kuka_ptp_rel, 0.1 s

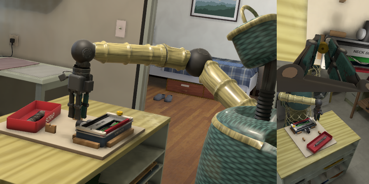R joints 115 12 84 88 -65 -90 -123, 700 161 130, 0 1 -100, 30 -95 -1, 21. Torso joints 440. Camera -547 1063 575, 70 -68 -22, -67 -73 11

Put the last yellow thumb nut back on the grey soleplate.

PTP_REL {A1 -0.70, A2 1.84, A3 1.21, A4 2.73, A5 -0.70, A6 -0.44, A7 -7.36}
GRIP(0.4)
SET_torso({t1 1.9})
